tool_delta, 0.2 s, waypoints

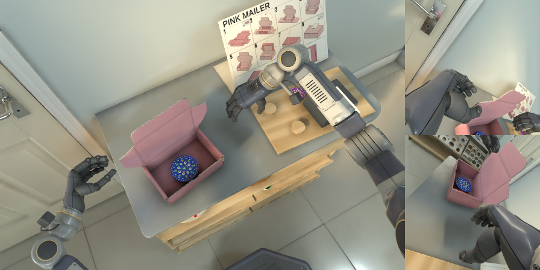R 97 818 490, -1 100 0, -96 -1 -28, 70, tips 15 5 125, 21 90 125, 4 90 125, -12 91 122, -27 91 108. L -297 732 288, 78 17 60, 61 1 -79, 29, tips 15 -25 125, 21 -69 126, 4 -69 125, -13 -70 121, -28 -72 109. Base. Camera 915, -5 89 46, 100 6 0

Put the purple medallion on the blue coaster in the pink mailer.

R485446507501500507502t500499500i500501500m500500500r500500500l500501500 L500500500t500500500i500500500m500500500r500500500l500500500 B500500500
